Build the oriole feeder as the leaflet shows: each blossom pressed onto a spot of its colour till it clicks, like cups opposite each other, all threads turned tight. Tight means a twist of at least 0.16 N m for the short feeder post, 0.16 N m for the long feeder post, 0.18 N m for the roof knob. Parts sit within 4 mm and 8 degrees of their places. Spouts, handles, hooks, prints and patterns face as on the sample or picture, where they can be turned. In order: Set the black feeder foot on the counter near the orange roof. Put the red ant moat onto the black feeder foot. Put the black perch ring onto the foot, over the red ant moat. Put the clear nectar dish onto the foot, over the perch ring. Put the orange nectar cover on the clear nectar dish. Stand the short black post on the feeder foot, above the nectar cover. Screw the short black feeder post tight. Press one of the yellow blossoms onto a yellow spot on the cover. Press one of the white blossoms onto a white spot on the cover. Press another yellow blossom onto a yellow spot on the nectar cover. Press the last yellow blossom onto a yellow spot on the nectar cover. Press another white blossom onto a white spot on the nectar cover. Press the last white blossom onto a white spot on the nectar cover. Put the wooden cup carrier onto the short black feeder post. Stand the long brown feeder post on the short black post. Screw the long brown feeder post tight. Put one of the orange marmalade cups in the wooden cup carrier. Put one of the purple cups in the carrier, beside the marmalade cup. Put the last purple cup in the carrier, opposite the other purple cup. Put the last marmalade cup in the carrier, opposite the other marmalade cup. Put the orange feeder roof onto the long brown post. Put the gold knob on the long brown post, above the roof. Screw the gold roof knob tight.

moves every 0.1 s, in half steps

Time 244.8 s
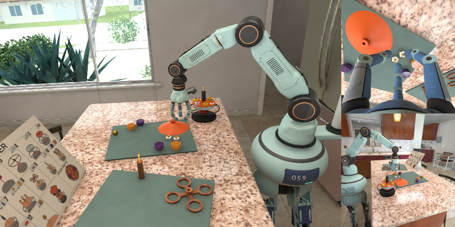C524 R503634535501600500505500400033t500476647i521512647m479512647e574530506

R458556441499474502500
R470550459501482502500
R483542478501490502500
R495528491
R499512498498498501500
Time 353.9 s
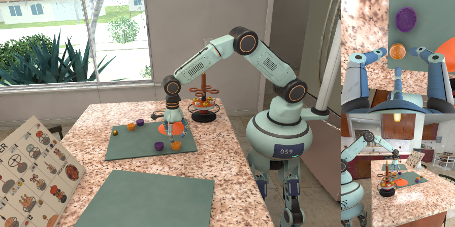C524 R496644509500600500530500595057t500463646i532518647m468518647e571541521

R506536498
R506540498
R504534499
R499522498
R500512500
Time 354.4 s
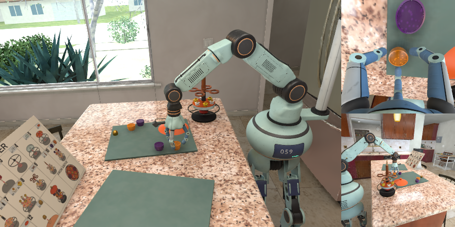C524 R496653508500600500530500595057t500463646i532518647m468518647e569544520

hold
hold
hold
Rt500511500i491495500m509495500
Rt500503500i495497499m505497499
Rt500503500i497498500m503498500
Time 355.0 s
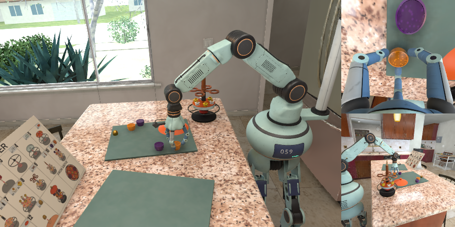C524 R496653508500600500530500595046t500469647i527516647m473515647e569545520

Rt500505500i496497500m504498500
Rt500506498i494496498m506497498
Rt500504500i496498500m504498500
Rt500503499i495497498m505497498
Rt500508498i489494496m511494496
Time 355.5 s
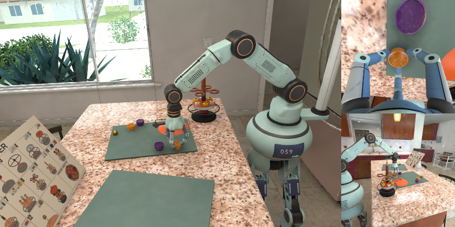C524 R496653508500600500530500595042t500471647i525514647m475515647e569545520

Rt500513495i483490492m517490492
Ri483491493m516491493
hold
hold
R500498500
R500494500
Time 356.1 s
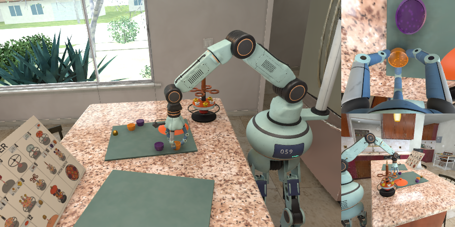C524 R496653508500600500530500595040t500472646i524514646m476514646e569544520

R500486500
R500478500
R504462505
R508438514
R518424532
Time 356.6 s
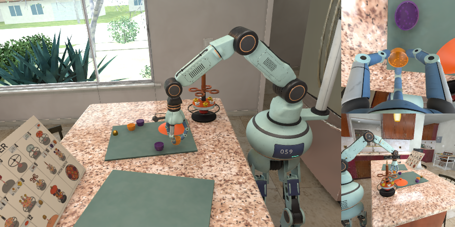C524 R497644510500600500530500595040t500472646i524514646m476514646e572540521

R527424553502502499500
R536434569502504499500
R540446576499504498500
R542450582499504498500
R542454584502504499500
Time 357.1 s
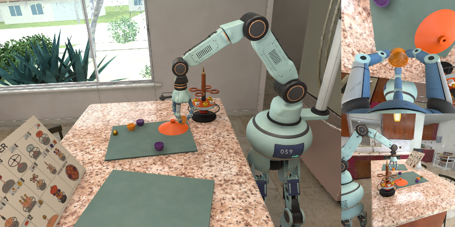C524 R507627528500600500533500595040t500472646i524514646m476514646e585528530

R544456583502504499500
R544456583501504498500
R542456582501504498500
R542456582502504499500
R544456583500504500500
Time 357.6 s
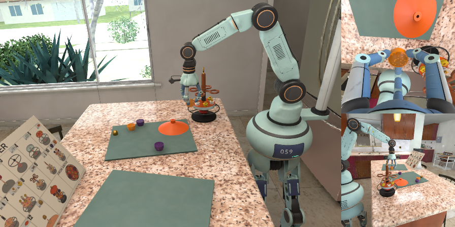C524 R519615551500600500536500593039t500472646i524514646m476514646e598520538

R544456583500504500500
R542458582502504499500
R541462580501504498500
R540468574
R535478565502502499500
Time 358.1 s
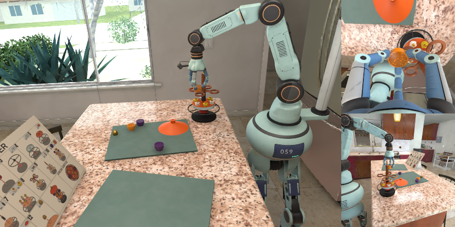C524 R530604572500600499539500592039t500472646i524514646m476514646e607516543

R526494547502502499500
R513510525
R503516510
hold
hold
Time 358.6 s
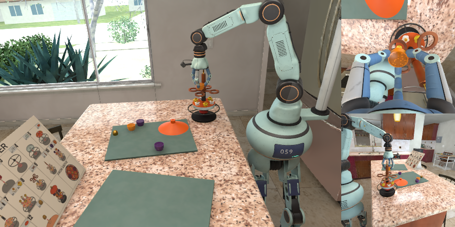C524 R534605579500600500540500592039t500472646i524514646m476514646e608515545

hold
hold
R500500500
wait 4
R500514500
R498526501
R498530499
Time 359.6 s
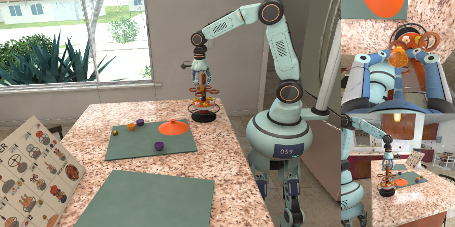C524 R534608579501600500540500592039t500472646i524514646m476514646e607516545

R500526500
R502520499498502501500
R500514500
R500512500
R500510500
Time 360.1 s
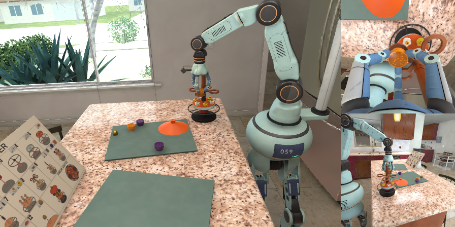C524 R534613579500600499541500591039t500472646i524514646m476514646e605516546

hold
hold
hold
R500506500
R500510500
R500508500
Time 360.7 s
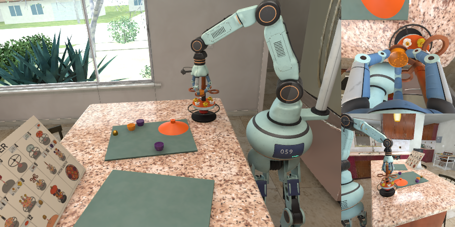C524 R534615579500600499541500591039t500472646i524514646m476514646e605517546

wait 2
Rt500506498i492496497m508495497
R500500500t500501500i499500500m501500500
Rt500498500i502501500m498501500
R500500500500498500500t500496500i503502500m497502500
Rt500492500i507504500m494503500
Rt500493500m494503500
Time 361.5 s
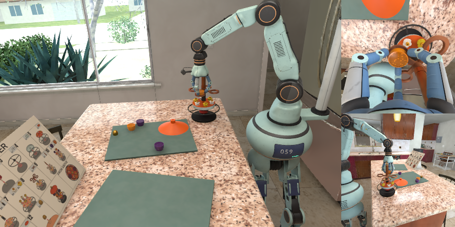C524 R534615579500600499540500592052t500466646i529517646m471517646e605517546

R500496500m496502500
R500492500
R500482500
R499474498
R490462486500498500500
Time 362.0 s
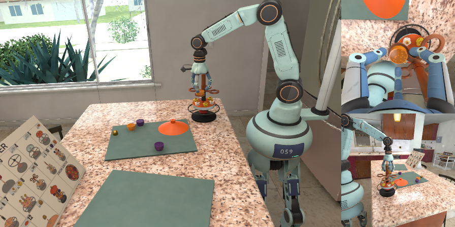C524 R533611579500600499540501592058t500463646i532519646m468518646e606516545

R475458472500492500500
R457476450500486500500
R443504431500480500500
R434526421500478500500
R434536421500478500500
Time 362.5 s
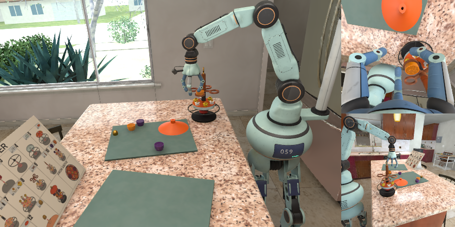C524 R520609562500600500525500597058t500463646i532519646m468518646e600518542

R436540420500478500500
R436542420498476501500
R434540421498478501500
R434542421499478502500
R436542420499478502500
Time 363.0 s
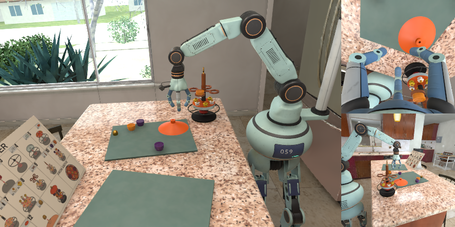C524 R502621540501600500503500600058t500463646i532519646m468518646e584528536

R436540422500478500500
R434540423500476500500
R434542423499476502500
R436544422499478502500
R442542427498480501500
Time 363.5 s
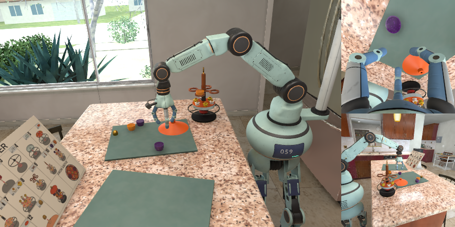C524 R485632519501600501482500598058t500463646i532519646m468518646e568543527

R447544436498482501500
R454548447499484502500
R471544465499490502500
R487536483
R497520497
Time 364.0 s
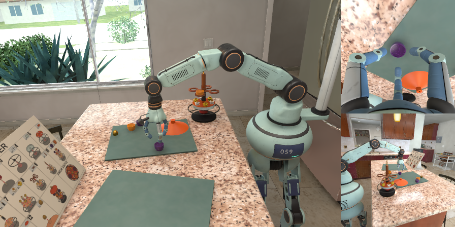C524 R476643509501600500473500596058t500463646i532519646m468518646e558558522

hold
R500500500500498500500
hold
hold
hold
hold
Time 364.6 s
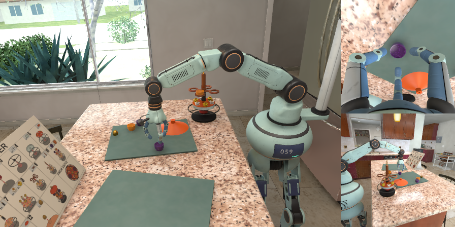C524 R476643509501600500472500596058t500463646i532519646m468518646e558558522

R500512500
R502524499501500502500
R502534499
R502538499
R502534499
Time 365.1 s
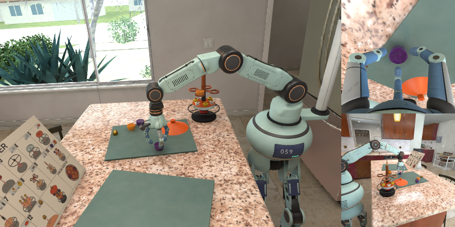C524 R476651509500600500472500596058t500463646i532519646m468518646e557560521

R500524500
R500512500
hold
hold
Rt500505500i495497500m505498500
Rt500501500i498499500m501499500
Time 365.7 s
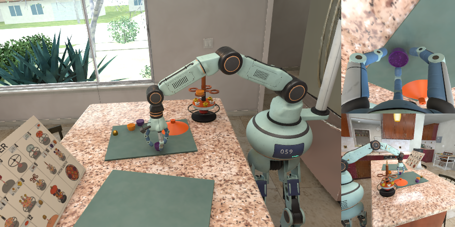C524 R476653508500600500472500596053t500465646i530517646m470517646e557561521

Rt500505499i493496498m507496498
Rt500504500i496498500m504498500
hold
Rt500503501i498499501m502499501
Rt500504501i497498501m503498501
Rt500502500i499499500m501499500
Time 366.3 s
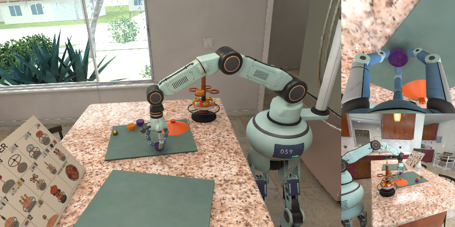C524 R476653508500600500472500596043t500471647i526515647m475515647e557561521

Rt500504498i493496497m506496497
Rt500509496i487493494m512493494
Rt500512495i484491493m516491493
hold
hold
R500496500
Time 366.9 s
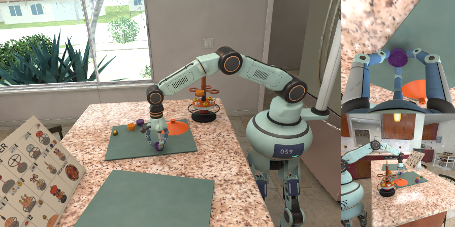C524 R476653509500600500472500596040t500472646i524514646m476514646e557561521

R501492502
R502484508
R503476518500502500500
R508464541
R511454570500504500500
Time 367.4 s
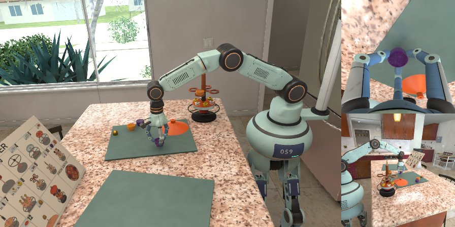C524 R477648513500600500473500596040t500472646i524514646m476514646e559557524

R517452589500504500500
R519452596500504500500
R518452601502506499500
R518456599501506498500
R520456600501504498500
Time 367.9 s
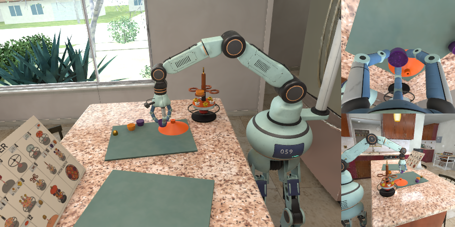C524 R482635539500600500477500597040t500472646i524514646m476514646e564546536

R524454599500504500500
R531454595500506500500
R539452593502506499500
R548454588502506499500
R556454582
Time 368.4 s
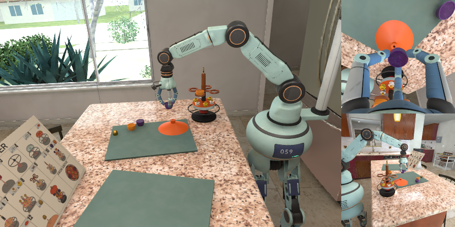C524 R491622565500600500482500598040t500472646i524514646m476514646e573537547

R565454575499504498500
R570454572501506498500
R573456569502506499500
R573456567
R573456567499504498500
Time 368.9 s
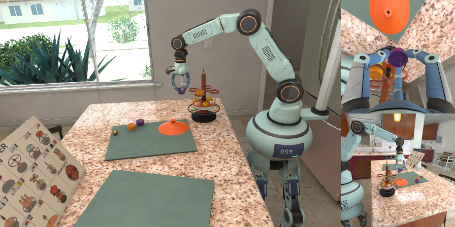C524 R510610585499600500486500599040t500472646i524514646m476514646e588526553

R570460565499506498500
R564470559
R555482549501504498500i486490494
R534500532
R515512515
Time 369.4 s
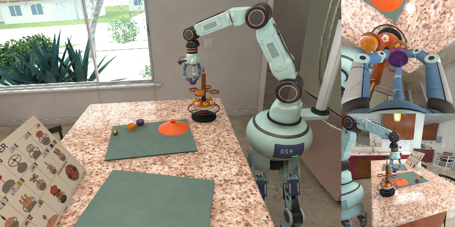C524 R526604599500600500490500600040t500472646i524513646m476514645e598521556

R505512505
hold
R500500500
hold
hold
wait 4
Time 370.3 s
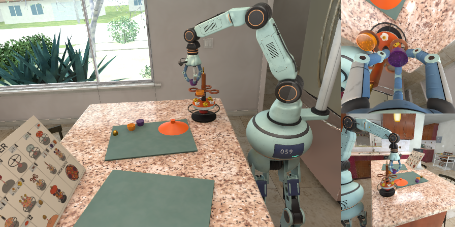C524 R527605600500600500490500600040t500472646i524513646m476514645e598521556

R498512501501500502500
R497526503
R499528502499500502500t500512496i485492494m513491495
R498526501
R500520500
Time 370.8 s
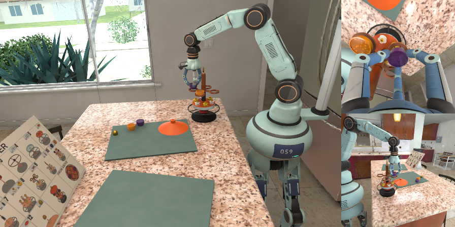C524 R526612600499600500490500600040t500472646i524514646m476513646e597521557

R500514500
R500512500
R500510500
hold
Ri486491494m515492494
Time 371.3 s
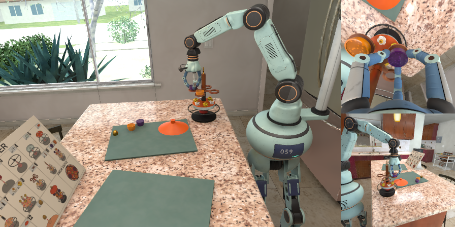C524 R526614600499600500490500600040t500472646i524514646m476513646e596522557

R500500500
hold
hold
R500504500
R500508500
R500508500
